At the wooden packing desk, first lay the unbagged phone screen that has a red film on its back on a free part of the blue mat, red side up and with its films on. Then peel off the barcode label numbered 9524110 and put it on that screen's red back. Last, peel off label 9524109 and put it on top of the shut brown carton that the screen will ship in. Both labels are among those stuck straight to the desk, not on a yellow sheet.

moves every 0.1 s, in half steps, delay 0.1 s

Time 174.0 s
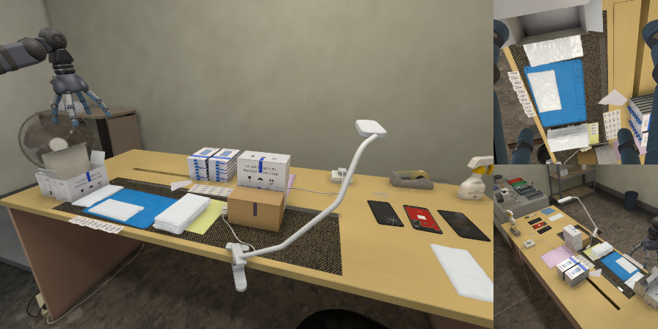C521 R348536468505599510595492531150t500414647i586500647m500586647r414500647e314499407

hold
Ri503500499r497500499
Ri511500495r489500495
Ri520500489r480500489
Ri519500489r481500489
Ri516500489r484500489
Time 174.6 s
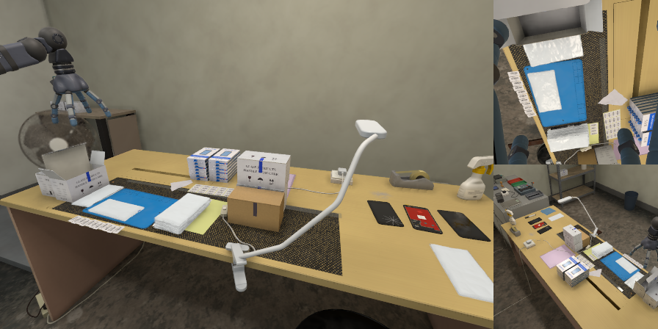C521 R348536468505599510595492531150t500414647i603500638m500586647r397500638e314499407

Ri511500491r489500491
Ri507500494r493500494
hold
hold
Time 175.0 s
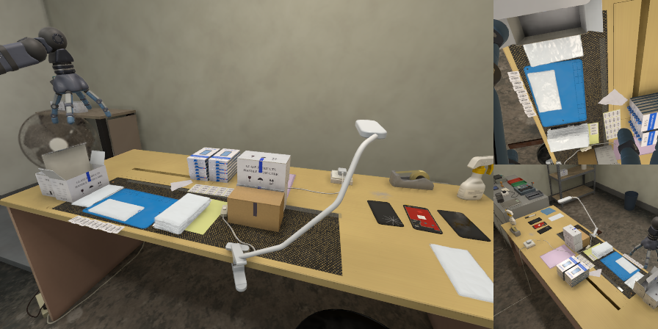C521 R348536468505599510595492531150t500414647i614500629m500586647r386500629e314499407

R504500501500502500500t500504500m500496500
R507500504502506500500t500507500m500493500
R517502508504512499500t500510500m500491500
R526502510504518499500t500510500m500490500
R536502514506526499500t500509500m500490500
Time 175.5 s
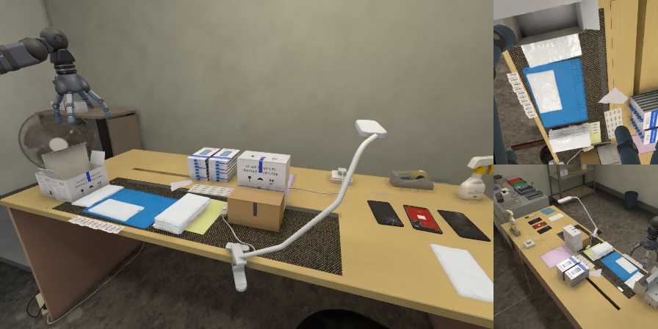C521 R351537469506599512596491525137t500423647i614500629m500577647r386500629e316498408

R543502518511532498500t500507500m500490500
R546504516511532498500t500505500m500489500
R548502515511532498500t500505500m500489500
R550502515511534498500t500506500m500489500
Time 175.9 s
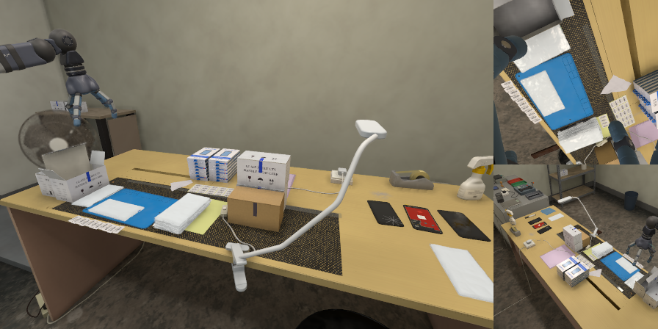C521 R361537473510598517599490501115t500433647i614500629m500564647r386500629e319495409

R548502515513534499500t500507500m500496500
R548500513513534499500t500508500m500496500
R547502510513532499500t500502500m500499500
R549500509512532501500t500506500i498500502m500483498r502500502
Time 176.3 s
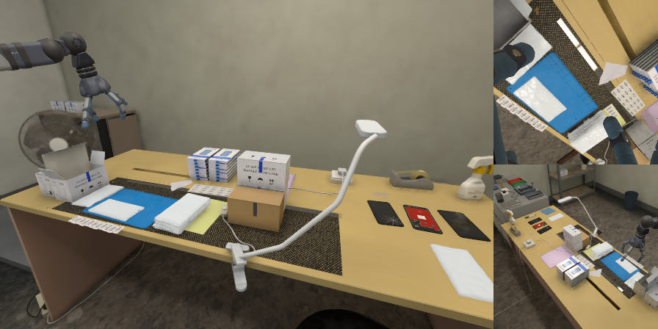C521 R371538476516596522596490474099t500441647i614500629m500556647r386500629e324492409

R547500508512532501500t500498500i501500500m500499500r499500500
R547500508512534501500t500501500m500502500
R548500505512534501500t500501499m500502500
R549500503514532501500t500503500m500503500
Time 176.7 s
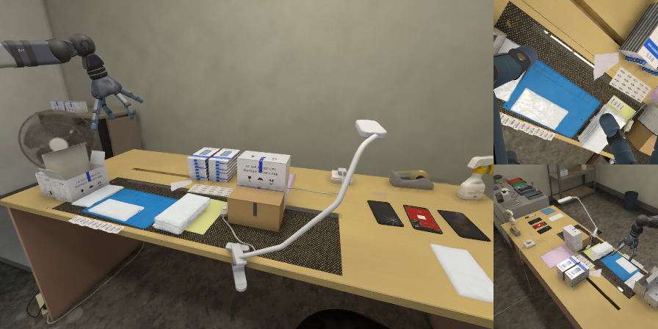C521 R382538478521594526587495450094t500442647i615500629m500553647r385500629e327488411

R549498503514532501500t500502500
R549498501516532502500
R547498502516530502500
R542498497514528501500
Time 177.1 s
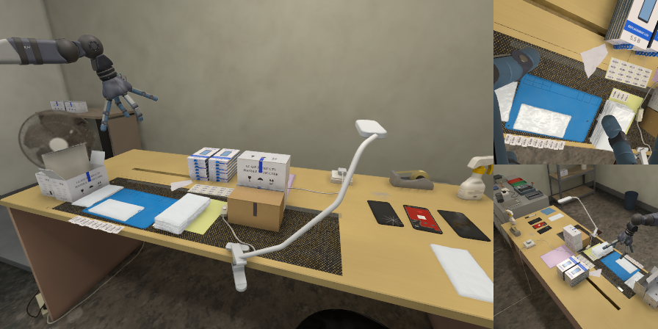C521 R393537478527592530572502430094t500445647i615500629m500554647r385500629e333485409

R535496500512526501500
R527498500508520502500
R520498500506512501500
R511500498
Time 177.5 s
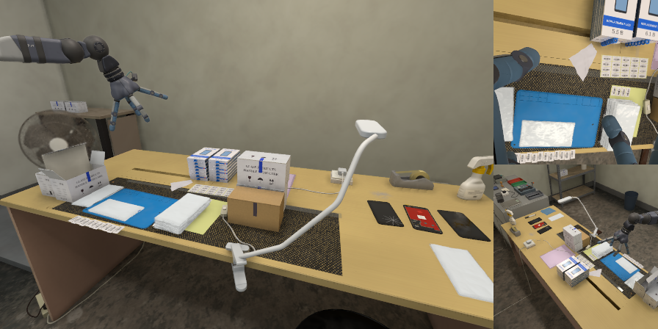C521 R400537478531590532559509419094t500445647i615500629m500554647r385500629e335483409

hold
hold
hold
B500499500
R500500502500502500500 B501496500
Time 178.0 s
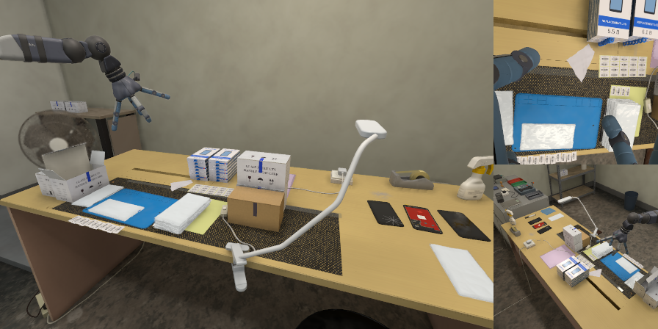C521 R401537478531589533558510419094t500445647i615500629m500554647r385500629e335483409

B503492500
R502498500 B504487500
B505483500
B506479500
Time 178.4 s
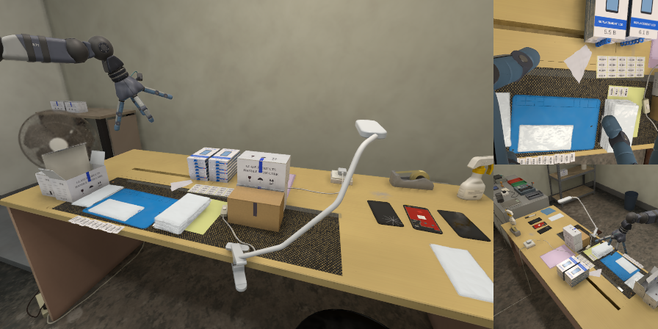C521 R405537478531589533557510418094t500445647i615500629m500554647r385500629e340483409

B508476500
B509472500
B510468500
B511464500
